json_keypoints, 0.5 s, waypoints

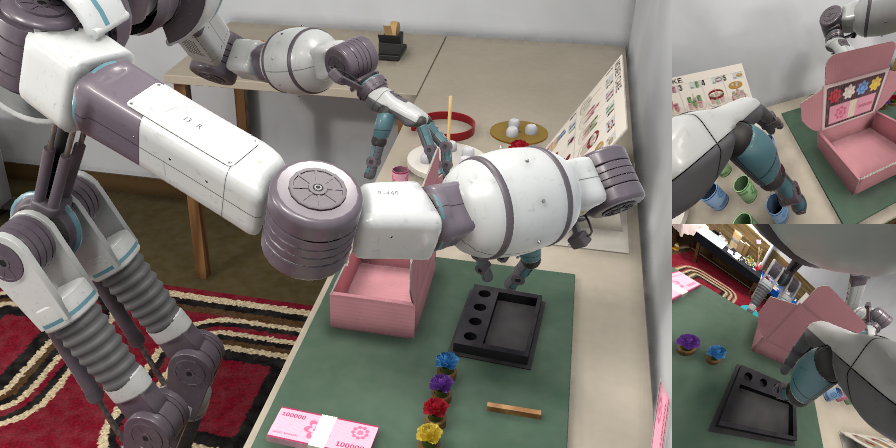R 716 -49 137, -10 15 -98, -96 25 13, 7, tips 21 39 153, 23 77 155, 8 54 93. L 503 258 153, 11 -41 -91, -99 6 -14, 119, tips 21 14 152, 30 -130 154, 6 -130 154. Base. Camera 768 -1224 900, -23 84 -50, 97 26 -2
{"right": {"points": [727.7, -67.0, 255.1, 729.0, -52.5, 135.2, 703.3, -45.9, 138.7], "thumb": [21.1, 38.5, 153.3], "index": [23.5, 77.3, 154.7], "middle": [8.3, 54.2, 93.2]}, "left": {"points": [489.8, 307.3, 261.5, 434.1, 262.1, 142.8, 571.4, 253.8, 162.9], "thumb": [21.4, 13.5, 151.9], "index": [29.9, -129.6, 153.6], "middle": [5.8, -130.1, 154.5]}, "base": [0.0, 0.0, 0.000]}

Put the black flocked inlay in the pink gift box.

{"right": {"points": [729.9, -49.5, 241.7, 729.8, -32.2, 122.2, 703.1, -30.8, 125.5], "thumb": [21.1, 38.1, 153.5], "index": [22.9, 77.6, 155.4], "middle": [8.2, 54.0, 92.6]}, "left": {"points": [489.9, 307.6, 261.3, 434.1, 262.2, 142.7, 571.5, 254.2, 162.7], "thumb": [21.3, 13.5, 151.9]}}
